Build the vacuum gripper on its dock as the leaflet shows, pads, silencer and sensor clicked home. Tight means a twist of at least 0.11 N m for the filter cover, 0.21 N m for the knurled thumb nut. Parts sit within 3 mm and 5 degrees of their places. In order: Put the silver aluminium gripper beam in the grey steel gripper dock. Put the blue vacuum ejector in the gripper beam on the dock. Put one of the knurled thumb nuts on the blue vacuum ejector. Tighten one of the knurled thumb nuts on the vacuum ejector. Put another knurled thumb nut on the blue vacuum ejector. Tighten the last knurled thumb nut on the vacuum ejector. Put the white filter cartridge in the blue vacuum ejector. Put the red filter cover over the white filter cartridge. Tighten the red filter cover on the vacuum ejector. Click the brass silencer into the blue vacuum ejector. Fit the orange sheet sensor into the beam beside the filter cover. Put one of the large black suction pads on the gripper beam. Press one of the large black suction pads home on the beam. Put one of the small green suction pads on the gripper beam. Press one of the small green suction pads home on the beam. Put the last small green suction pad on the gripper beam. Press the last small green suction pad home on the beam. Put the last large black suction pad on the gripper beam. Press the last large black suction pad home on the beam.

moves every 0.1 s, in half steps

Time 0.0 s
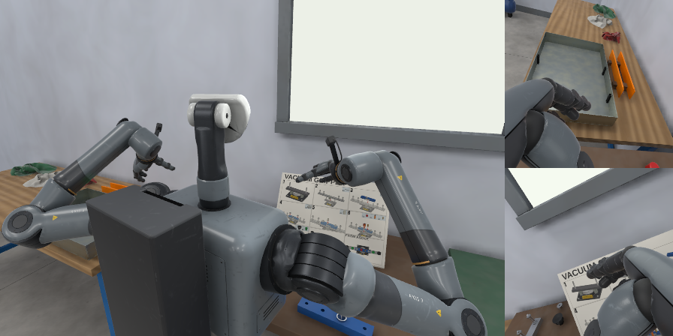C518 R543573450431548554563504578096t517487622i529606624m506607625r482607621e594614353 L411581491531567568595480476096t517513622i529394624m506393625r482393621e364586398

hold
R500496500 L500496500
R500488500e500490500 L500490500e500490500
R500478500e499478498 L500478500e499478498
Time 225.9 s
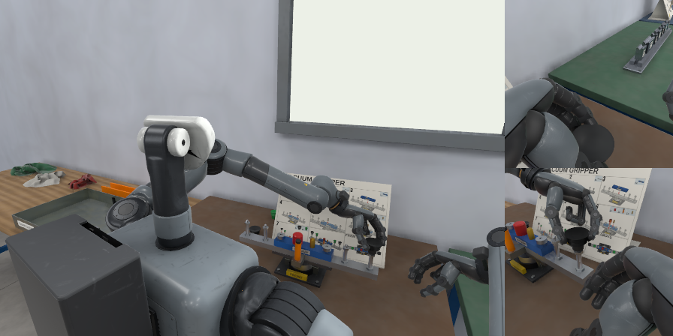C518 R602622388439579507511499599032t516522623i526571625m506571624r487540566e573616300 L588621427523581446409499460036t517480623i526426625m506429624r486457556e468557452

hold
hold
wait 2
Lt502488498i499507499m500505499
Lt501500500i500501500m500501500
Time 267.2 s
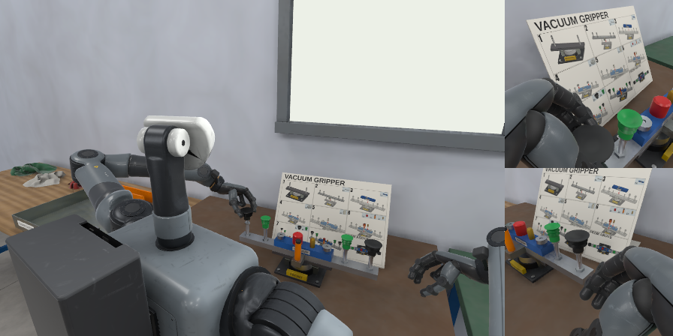C518 R602622388439579507511499599032t516522623i526571625m506571624r487540566e573616300 L493619476539578451422499437036t516480623i526427625m506429624r486457557e376563446

L500510500
L500508500
L500508500
L498508499
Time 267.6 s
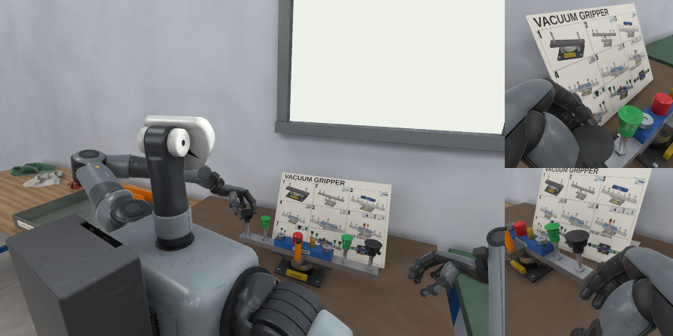C518 R602622389439579507511499599032t516522623i526571625m506571624r487540566e573616300 L493621476539578451422499437036t516480623i526427625m506429624r486457557e376563447

hold
hold
L500500500
hold
Lt502483497i499510498m500508498
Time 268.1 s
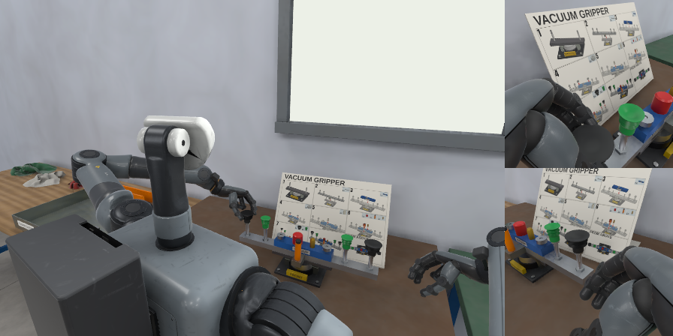C518 R602622389439579507511499599032t516522623i526571625m506571624r487540566e573616300 L493621476539578451422499437036t516480623i526427625m506429624r486457557e376564447

Lt500499500i500501500m500501500
Lt500501500i500499500m500499500
Lt500501500i500498500m500498500
Lt500501500i500498500m500498500
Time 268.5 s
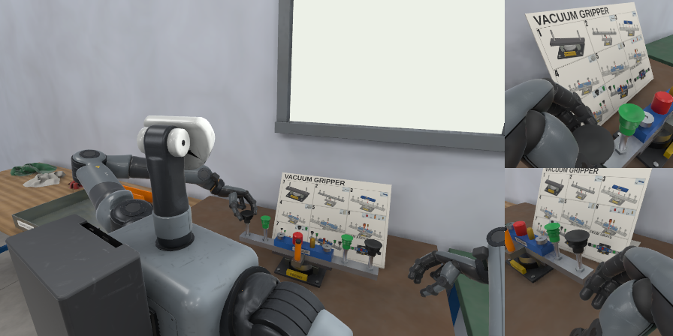C518 R602622389439579507511499599032t516522623i526571625m506571624r487540566e573616300 L493621476539578451422499437041t516483623i526425625m506427625r486457557e376564447

Lt500502500i500497500m500497500
Lt501508500i501492500m500491500r500501504
Lt501510500i501490500m500488500r500501505
Lt501508500i501493500r500501505
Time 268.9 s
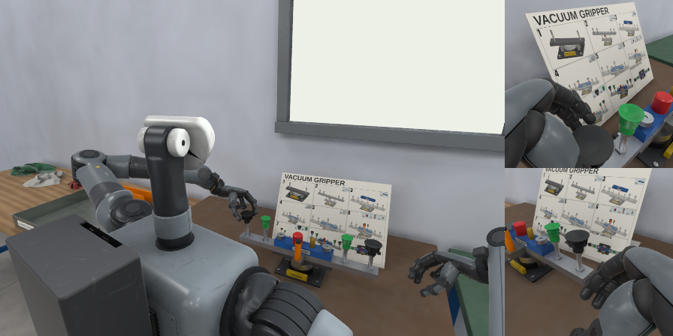C518 R602622389439579507511499599032t516522623i526571625m506571624r487540566e573616300 L493621476539578451422499437058t516491623i527416625m506417625r487458561e376563447

Lr500501505
Lt500501500r500501504
Lr500501504
L500488500
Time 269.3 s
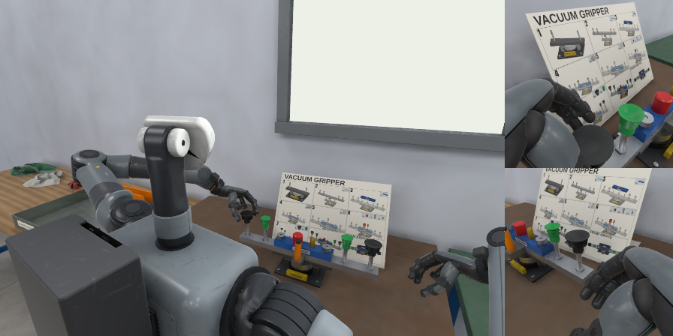C518 R602622389439579507511499599032t516522623i526571625m506571624r487540566e573616300 L493621476539578451422499437062t517493623i527414625m506414625r487459566e376563447

L499470498
L506460505
L517466514
L525482522
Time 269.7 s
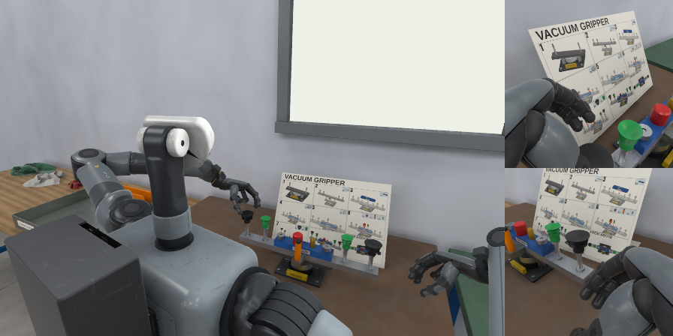C518 R602622388439579507511499599032t516522623i526571625m506571624r487540566e573616300 L495614478539578451422499437062t517493623i527414625m506414625r487459566e377563447

L532496528
L529504527
L523504520
L512506511
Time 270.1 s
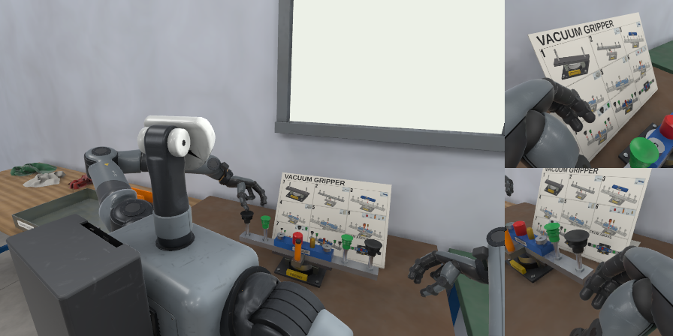C518 R602622389439579507511499599032t516522623i526571625m506571624r487540566e573616300 L501614483539578450422499438062t517493623i527414625m506414625r487459566e383563453

L505510503
L499516502
L497524503
L497528503
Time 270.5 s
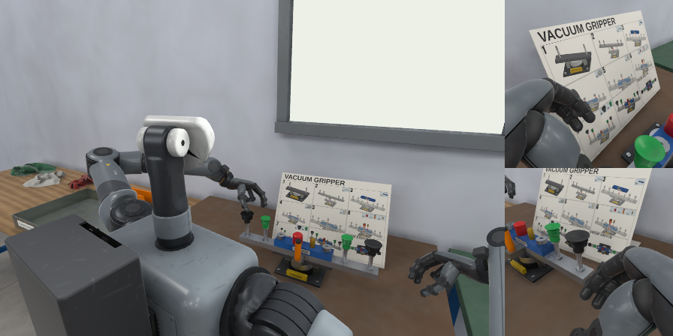C518 R602622388439579507511499599032t516522623i526571625m506571624r487540566e573616300 L501617484539578451422500437063t521494623i527414625m506414625r487459566e384563453

L498534499t497499500e505498503
L499536498t494499500
hold
hold
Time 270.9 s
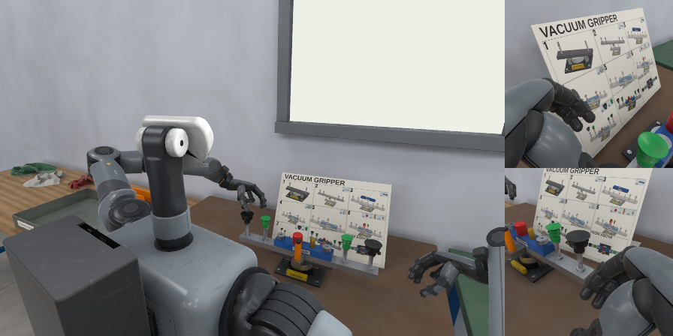C518 R601622388439579507511499599032t516522623i526571625m506571624r487540566e573616300 L500618484539577450422498437063t525493623i527414625m506414625r487459566e385563454

Lt490499501
Lt489499501
L502518493t488499501
L504498493t487499500
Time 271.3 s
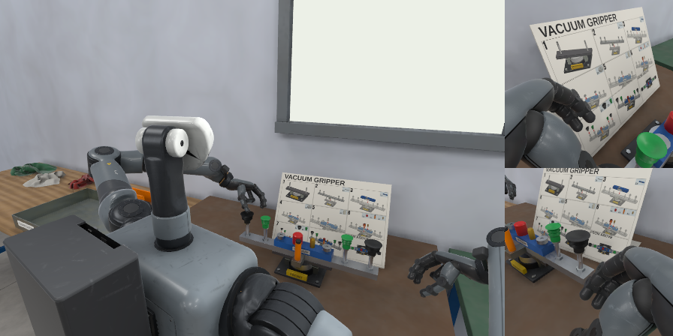C518 R601622388439579507511499599032t516522623i526571625m506571624r487540566e573616300 L501618484538577449422498438062t523492624i527414625m506414625r487459566e385563454

L500470492t486499499
L487438491t487499499
L467418489t498500499
L450422486t505501500
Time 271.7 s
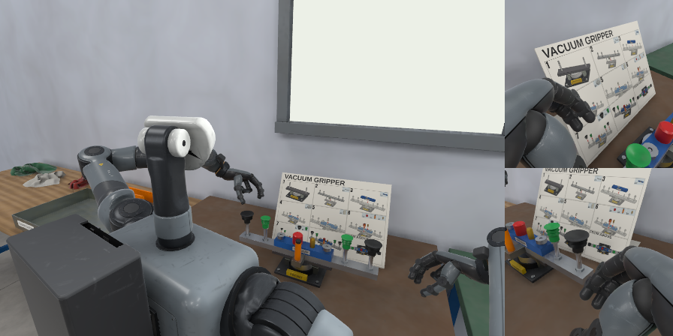C518 R602622388439579507511499599032t516522623i526571625m506571624r487540566e573616300 L497605482539578451422499437061t510491623i527414625m506414625r487459567e380561450

L440432487t507505500i500496500m500496500
L433440487t505505500
L429444486
L424448483
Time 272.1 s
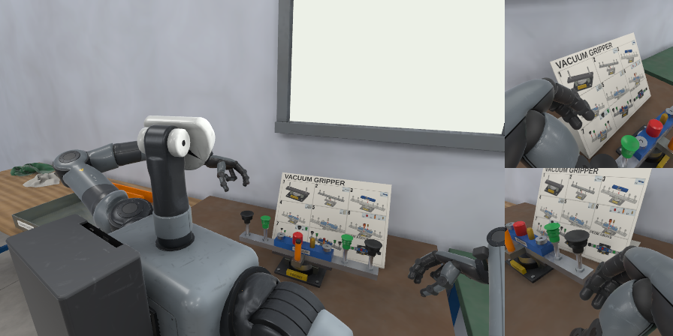C518 R602622389439579507511499599032t516522623i526571625m506571624r487540566e573616300 L484593480539578451422500437069t516496623i527411625m506410625r487459567e370562439

L425462481
L433480481
L454498485
L481512491
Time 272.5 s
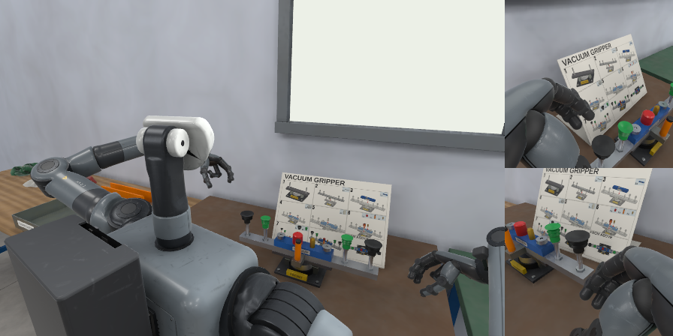C518 R602622388439579507511499599032t516522623i526571625m506571624r487540566e573616300 L470588476540578451422500437069t516496623i527411625m506410625r487459567e363565429

L497516497
L502510499
hold
hold
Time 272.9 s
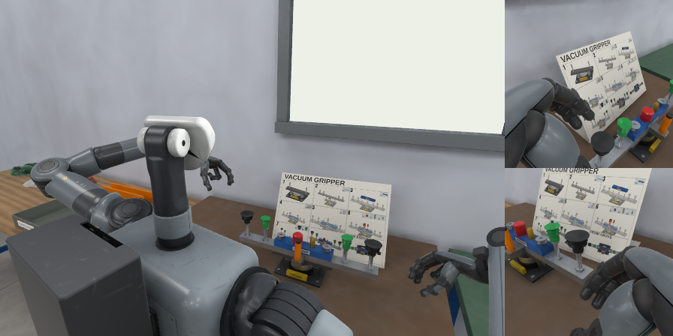C518 R602622389439579507511499599032t516522623i526571625m506571624r487540566e573616300 L470590475539578451422499438069t516496623i527411625m506410625r487459567e363565428

hold
hold
hold
hold
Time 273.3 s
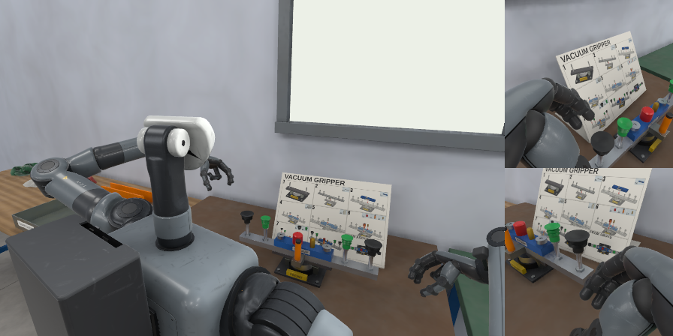C518 R602622389439579507511499599032t516522623i526571625m506571624r487540566e573616300 L470590475539578451422499438069t516496623i527411625m506410625r487459567e363565428

hold
hold
hold
hold
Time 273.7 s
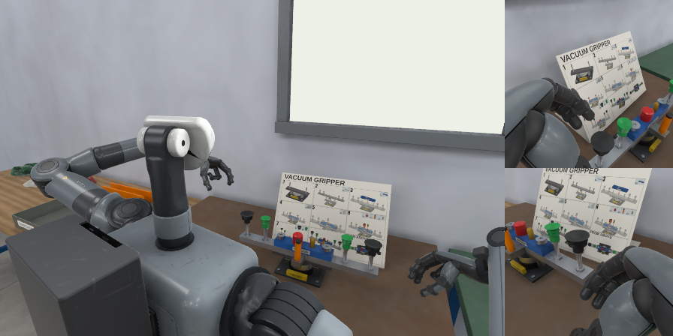C518 R602622388439579507511499599032t516522623i526571625m506571624r487540566e573616300 L470590475539578451422499438069t516496623i527411625m506410625r487459567e363565428

done
